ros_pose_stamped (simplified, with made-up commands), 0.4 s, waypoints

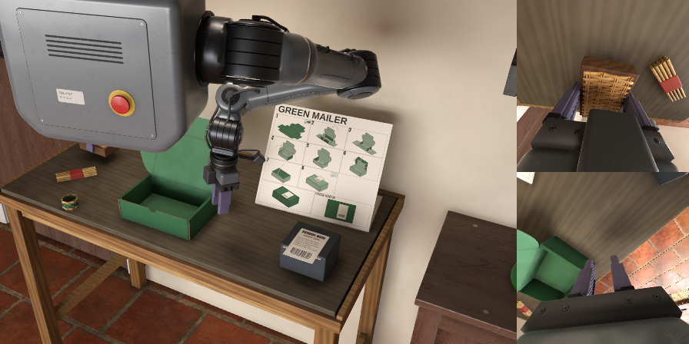R 229 -121 147, 2 9 -100, -78 -62 -7, 30. L 570 403 71, 5 20 -98, -96 28 0, 76. Base. Camera -844 -468 927, 83 19 -52, 24 -97 2
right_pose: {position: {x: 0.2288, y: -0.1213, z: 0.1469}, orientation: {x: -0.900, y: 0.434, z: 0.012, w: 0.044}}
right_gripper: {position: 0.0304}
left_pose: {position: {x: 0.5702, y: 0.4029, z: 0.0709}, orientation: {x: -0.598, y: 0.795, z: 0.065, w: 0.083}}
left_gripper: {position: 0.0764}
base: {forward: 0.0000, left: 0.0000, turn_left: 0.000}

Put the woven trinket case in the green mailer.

right_pose: {position: {x: 0.2288, y: -0.1215, z: 0.1468}, orientation: {x: -0.900, y: 0.434, z: 0.011, w: 0.043}}
left_pose: {position: {x: 0.4556, y: 0.3068, z: 0.1233}, orientation: {x: -0.459, y: 0.884, z: 0.047, w: 0.072}}
left_gripper: {position: 0.0706}
